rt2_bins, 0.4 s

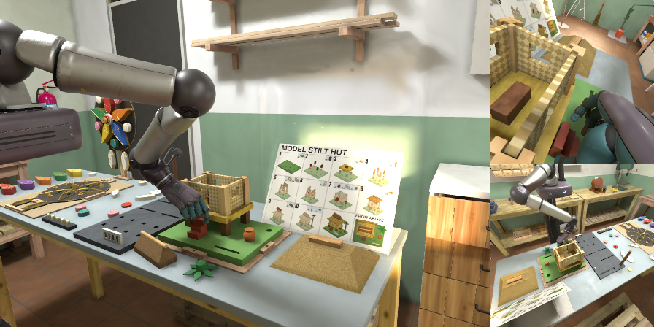R 472 -71 67, 32 -1 -95, -3 -100 0, 36, tips 15 12 124, 15 82 125, 6 43 73, -10 40 64, -22 39 58. Base. Camera -244 -718 455, 82 53 -23, 54 -84 -4

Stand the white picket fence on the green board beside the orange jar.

0 112 154 141 120 137 178 160 128 128 128 128 128 128 128 128 129 128 128 129 128 128 128 128 128 128
